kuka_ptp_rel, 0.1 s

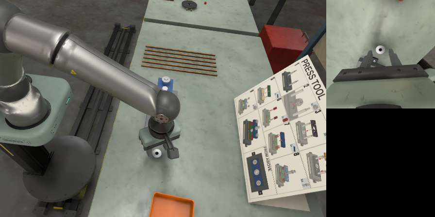R joints 33 31 25 90 -14 62 55, 570 -147 44, 0 0 -100, -86 -50 0, 48. Torso joints 405. Base. Camera 558 -448 649, 2 61 -79, 99 9 9

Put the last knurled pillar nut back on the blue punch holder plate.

PTP_REL {A1 -0.23, A2 0.70, A3 -0.35, A4 0.61, A5 -0.27, A6 -1.27, A7 0.19}
